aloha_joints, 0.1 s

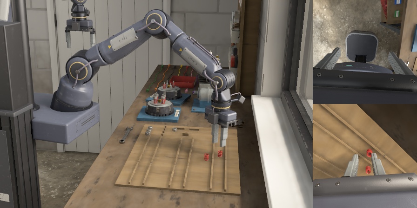R joints 78 40 -28 66 24 58 -72, 29 -747 61, 0 0 -100, -57 -82 0, 29. L joints -46 28 -6 93 -13 74 46, 377 -21 291, 0 0 -100, 0 -100 0, 110. Torso joints 531. Base. Camera -1390 -1011 668, 90 31 -31, 33 -94 0
[-0.807, 0.483, -0.099, 1.615, -0.224, 1.287, 0.803, 1.00, 1.369, 0.705, -0.485, 1.154, 0.414, 1.019, -1.256, 0.26, 0.531, 0.000, 0.000, 0.000]

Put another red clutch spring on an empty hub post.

[-0.807, 0.482, -0.100, 1.615, -0.224, 1.287, 0.803, 1.00, 1.403, 0.737, -0.476, 1.106, 0.425, 1.028, -1.271, 0.26, 0.531, 0.000, 0.000, 0.000]
